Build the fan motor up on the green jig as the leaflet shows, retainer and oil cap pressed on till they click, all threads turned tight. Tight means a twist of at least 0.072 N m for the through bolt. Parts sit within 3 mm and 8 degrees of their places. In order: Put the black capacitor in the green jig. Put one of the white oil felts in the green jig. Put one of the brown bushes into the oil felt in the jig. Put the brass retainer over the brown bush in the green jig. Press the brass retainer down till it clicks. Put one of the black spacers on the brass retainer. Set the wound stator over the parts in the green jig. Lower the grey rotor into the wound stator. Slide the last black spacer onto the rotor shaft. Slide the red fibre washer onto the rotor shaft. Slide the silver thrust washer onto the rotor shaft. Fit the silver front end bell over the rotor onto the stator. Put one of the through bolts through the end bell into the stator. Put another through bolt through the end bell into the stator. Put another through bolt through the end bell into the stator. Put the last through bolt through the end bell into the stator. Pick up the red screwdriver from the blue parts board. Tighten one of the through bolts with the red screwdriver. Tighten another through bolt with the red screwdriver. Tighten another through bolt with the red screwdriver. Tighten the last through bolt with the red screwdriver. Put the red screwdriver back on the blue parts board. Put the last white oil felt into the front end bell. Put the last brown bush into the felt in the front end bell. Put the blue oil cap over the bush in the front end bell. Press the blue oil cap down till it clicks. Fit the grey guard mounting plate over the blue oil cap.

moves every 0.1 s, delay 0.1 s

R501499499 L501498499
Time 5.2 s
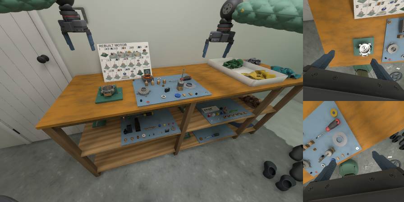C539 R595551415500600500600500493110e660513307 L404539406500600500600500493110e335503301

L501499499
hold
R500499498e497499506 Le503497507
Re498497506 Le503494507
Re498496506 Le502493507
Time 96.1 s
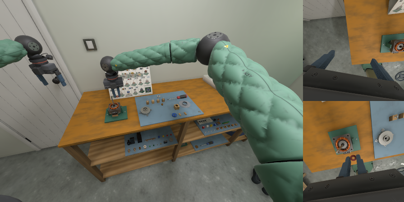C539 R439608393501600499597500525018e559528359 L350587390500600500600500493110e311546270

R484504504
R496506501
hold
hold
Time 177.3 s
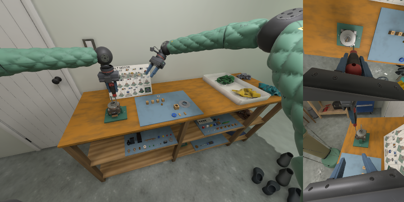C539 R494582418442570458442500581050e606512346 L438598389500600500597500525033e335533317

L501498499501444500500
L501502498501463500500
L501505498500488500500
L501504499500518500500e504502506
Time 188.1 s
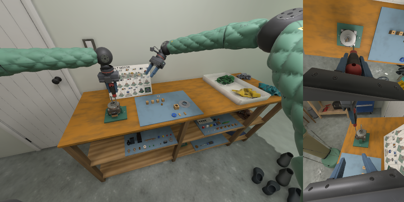C539 R494582418442570458442500581050e606512346 L438598389500600500597500524033e335532316

L502499498500445499500e505497505
L501501498500463500500
L501504498500487500500
L501504499500517500500
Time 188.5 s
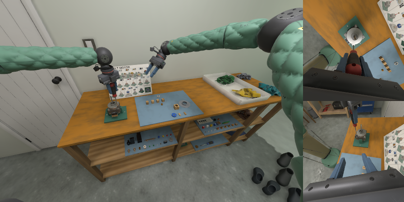C539 R494582418442570458442500581050e606512346 L438598389500600500557500582033e335530316

L501501499500541500500
L500501499500555500500e503507506
L501501499500557500500
L501501499500558500500e503506506
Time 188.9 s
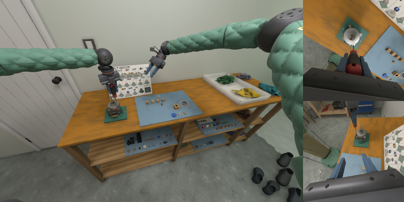C539 R494582418442570458442500581050e606512346 L438599389500600500587500549033e335532317

L501501499500558500500
L501501500500559500500e503506506
L501501499500557500500
L501501499501558500500e504505506
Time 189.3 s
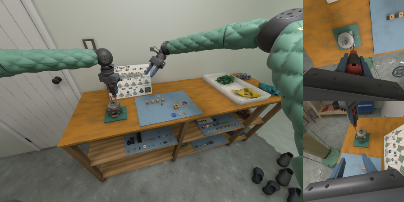C539 R494582418442570458442500581050e606512346 L438599390500600500595500470033e335534317

L501501499501559500500
L501501499501559500500
L501501499501558500500e503508506
L502501499500557500500
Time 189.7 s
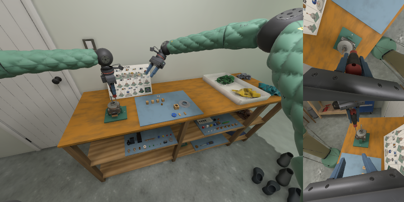C539 R494582418442570458442500581050e606512346 L438599390500600500543500410033e334536317

L502501499500557500500e503506506
L502501499501558500500
L502501499501558500500e503505505
L502501499500559500500
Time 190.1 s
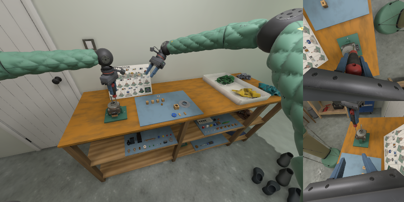C539 R494582418442570458442500581050e606512346 L438599390500600500465500406033e334537318

L501501499500558500500e502507505
L501501499500558499500
L501501498500558499500e502506504
L501501498501559500500
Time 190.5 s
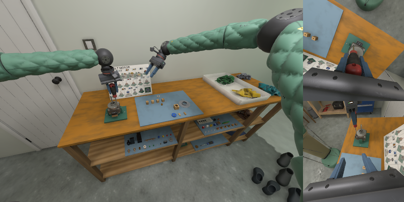C539 R494582418442570458442500581050e606512346 L438600390500600500408500461033e334539318

L502501498501559500500e503505505
L502501499500556500500
L502501499500539500500
L501501499500519500500
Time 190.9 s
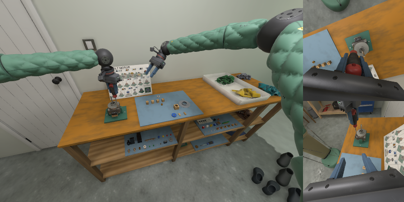C539 R494582418442570458442500581050e606513346 L438600390500600500408499540033e334541318

hold
hold
L501497498
L501493499500497500500
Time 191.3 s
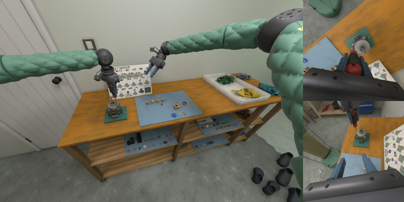C539 R494582418442570458442500581050e606513346 L438600390500600500416500554033e334541318

L501493499500478500500e504496504
L502495499500457500500e505495505
L502497498500445500500e505495505
L502497499501443500500
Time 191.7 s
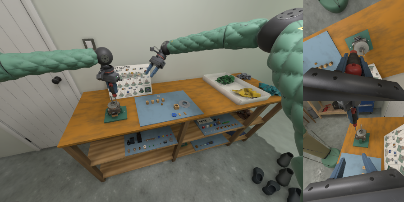C539 R494582418442570458442500581050e606512345 L438598389500600500404500527033e334539317

L501498499501442500500
L501499499500442500500e504498505
L500499499500442500500
L501498499500443500500e505496505
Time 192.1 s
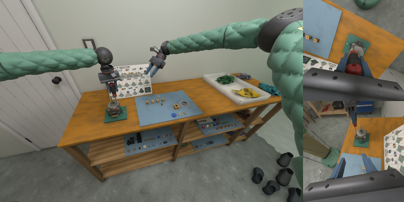C539 R494582418442570458442500581050e606512346 L438598389500600500414500448033e334538317

L501498498500442500500
L501497499500442500500e505495505
L501498499500443500500
L501498499500443500500
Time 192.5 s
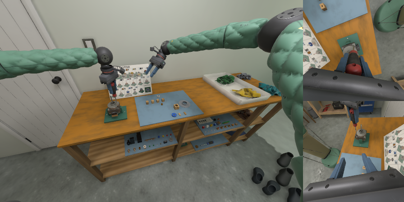C539 R494582418442570458442500581050e606512345 L438598389500600500479500402033e334536317

L500499498500444500500e503499504
L500498498500444500500
L501497498500443500500e504495504
L501498499501444500500
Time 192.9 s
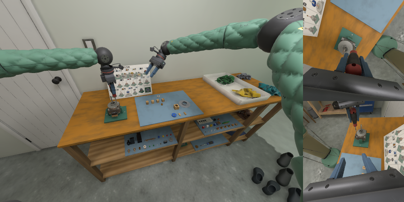C539 R494582418442570458442500581050e606512346 L438598389500600500557500418033e335535317

L501498499501442500500e504496504
L501499498500444500500
L501497498500442499500e505495504
L501497499500442499500
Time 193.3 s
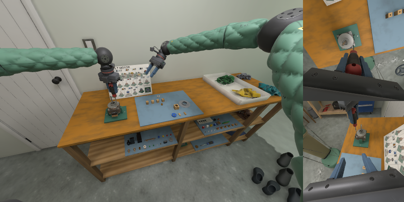C539 R494582418442570458442500581050e606512346 L438598389500600500599500484033e335533317

L501498499500443500500e505496505
L501499498500443500500
L502498498501446500500e505495505
L501501498501463500500
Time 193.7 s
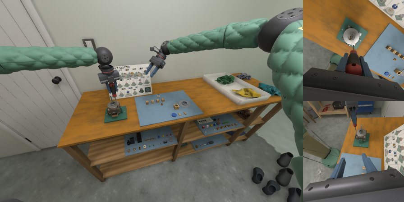C539 R494582418442570458442500581050e606512346 L438598389500600500579500561033e335530316

L501504499500486500500
L501505499500517500500
L501501499500542500500e504506507
L501501499500554500500
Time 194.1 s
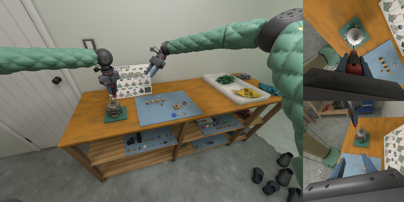C539 R494582418442570458442500581050e606512346 L438600389500600500563500577033e335531316

L501501499500558500500e503507506
L501501499500558500500
L501501499500558500500e503507506
L501501499500558500500
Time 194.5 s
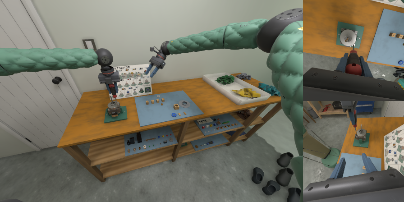C539 R494582418442570458442500581050e606512346 L438600390500600500599500510033e335532317

L501501499500558500500e503506506
L501501499501558500500
L501501499501559500500e503508506
L501501499501559500500
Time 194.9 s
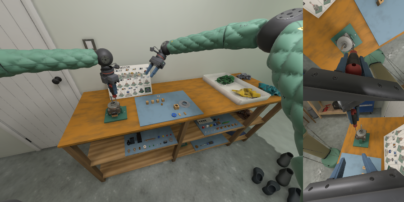C539 R494582418442570458442500581050e606512346 L438600390500600500576500435033e335534317

L501501500500558500500e503506506
L502501499500559500500
L502501499501559500500e504505506
L502501499501558500500
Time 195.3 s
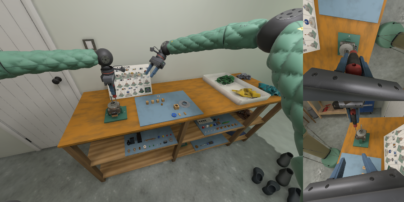C539 R494582419442570458442500581050e606512346 L438600390500600499505499400033e335536318

L501501499501558500500e503505505
L501501499501558500500
L501501499501557500500
L502501499500558500500e502506505
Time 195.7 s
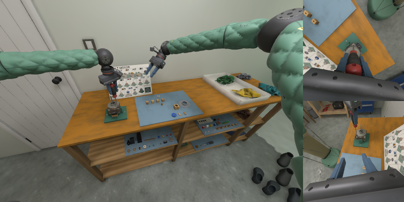C539 R494582419442570458442500581050e606512346 L438600390500600500430500429033e334538318

L501501499500559500500
L501501498501558500500e502506504
L501501498501559499500
L501501499500557500500e503505505
